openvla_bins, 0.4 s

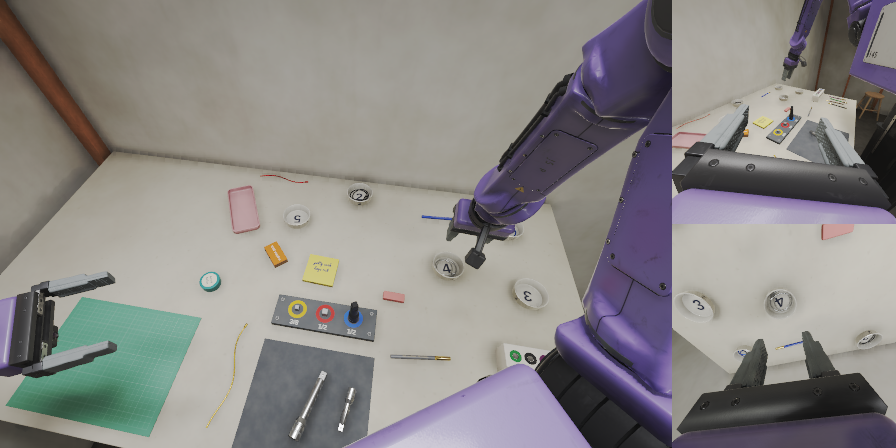R 269 25 670, 7 34 94, -97 -19 14, 50. L -336 127 466, 93 -22 28, 33 83 -45, 94. Base. Camera 710, 0 -61 -79

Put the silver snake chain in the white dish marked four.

123 124 112 127 118 115 135 128 128 128 128 128 128 255 128 128 128
